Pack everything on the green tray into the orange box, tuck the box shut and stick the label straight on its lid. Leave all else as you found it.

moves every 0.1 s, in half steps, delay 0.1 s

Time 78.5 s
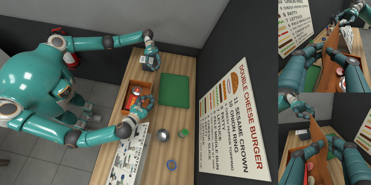C562 R522657327553524581585490448000t500492645i512506647m488506647e425679276 L532658378518524405402509484002t500511646i512493647m488491647e452671443

R500500500499500498500 L499500498500500497500t500478488i500515492m500518492
R496500501497496490500 L496500501499504488500t500477488i500516492m500517492
R488502501496490478500 L490502503496508478500t500479488
R483504501493486465500 L484506505493514465500i500516492
R480508503490482457500 L481508505493518455500
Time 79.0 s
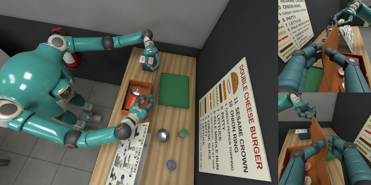C562 R520657328551519584585476454000t500492645i512507647m488505646e424682276 L529658378516519403404524489000t500508645i512493646m488494646e451674443

R480512503486480453500 L479512506495518451500
R480516503482480451500 L481516505498518448500
R480520503481482452500i500480490m500485492 L482522503501518449500i500518491
R481524502479482453500 L484526505502518448500
R486528501476484453500 L486530505504516446500
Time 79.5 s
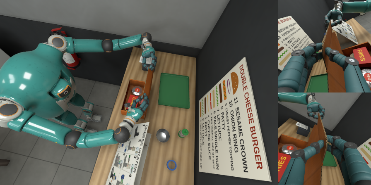C562 R513659329543511589571434474000t500492645i512508647m488505646e422687276 L523660379506511401425566502000t500508645i512492646m488495646e450679442

R488530501475486454500 L490532503505514448500
R488530501475486454500 L490530503507512447500
R488528501472488454500 L490528503508512445500e493508508
R490528500472490454500i500483491m500482491 L492528503510510447500i500515493
R493528500470492455500 L494528502510508447500
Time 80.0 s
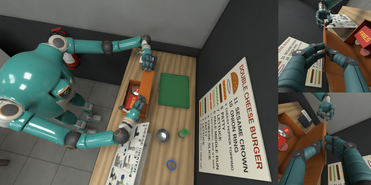C562 R510666329539514591536407499000t500491645i512506646m488506646e420691276 L520666380502514401467593513000t500508645i512494645m488494646e448682443

R494530499470494455500 L497530502511504446500
R497530500469498453500 L498530501511502446500
R499530498469500453500 L501530502511500446500
R502530499469500453500 L503532500511498446500
R504530499470504455500 L507532500510496447500
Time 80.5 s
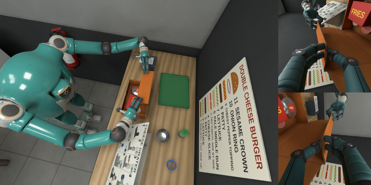C562 R509672330546520587493404526000t500491645i512505646m488506646e416696274 L519673380510520403516596521000t500509645i512495645m488494646e444689445

R506530498470506455500t500523487i500484493m500483493 L509532498510494447500
R508530497473508458500 L510530500511492451500
R509528498475508461500 L512528499510490454500
R509522498482506471500 L512524499506492465500t500478487i500513493
R506518498490504480500 L510518500501496479500
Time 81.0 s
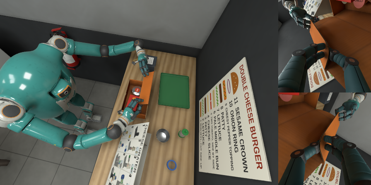C562 R511677329559518579462420547000t500490646i512505646m488505646e412702274 L521678380525518405553579529000t500510646i512494645m488494646e439697446

R503510498497500500500 L506510501503500500500
R499502498504498522500 L500502503503502520500
R496492498514496537500 L497494502502504539500
R494488499520494545500 L495488504498506550500
R496484498523494550500t500524485i500486493m500484492 L498484504496508556500
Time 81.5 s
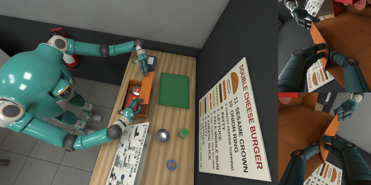C562 R510675329553520583474411538000t500490646i512504646m488505646e414699274 L520676380518520404539589526000t500509645i512495645m488494645e441694446

R496482498526494550500 L498482504494506558500
R498482497527496548500 L500480503494504555500
R499482498524498544500 L501482502493502550500
R500486497518500537500 L502486503495500539500t500478487i500512494
R500492497512500526500 L502492503498500527500
